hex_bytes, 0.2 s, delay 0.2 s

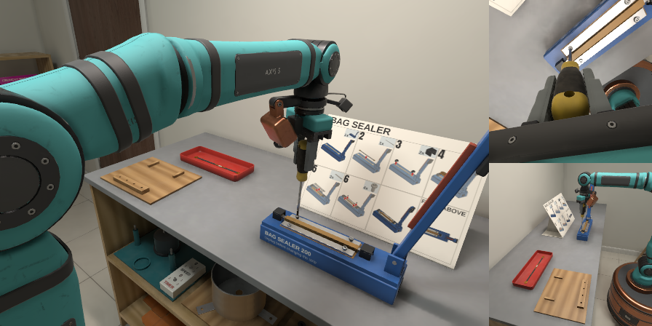R 145 294 641, 1 100 0, 43 0 -90, 33. Base. Camera 518, 1 42 91, 100 -2 0

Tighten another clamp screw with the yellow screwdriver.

8008008007F87FA980CA6800800800
